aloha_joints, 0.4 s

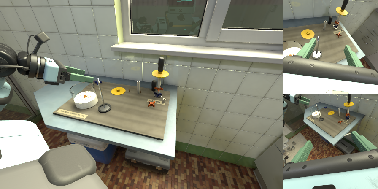R joints 89 25 -17 129 -93 85 2, 434 -57 288, 22 89 -39, 98 -21 5, 110. L joints -4 55 82 136 -89 74 8, 379 479 235, 86 -16 -48, -15 -99 5, 80. Torso joints 295. Base. Camera 214 58 432, 62 54 -58, 66 -75 0
[-0.065, 0.965, 1.423, 2.369, -1.548, 1.291, 0.134, 0.72, 1.561, 0.431, -0.300, 2.254, -1.626, 1.490, 0.032, 1.00, 0.295, 0.000, 0.000, 0.000]

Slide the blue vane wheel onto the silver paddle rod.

[-0.118, 1.107, 1.363, 2.130, -1.709, 1.328, 0.183, 0.60, 1.561, 0.431, -0.301, 2.254, -1.626, 1.490, 0.032, 1.00, 0.295, 0.000, 0.000, 0.000]
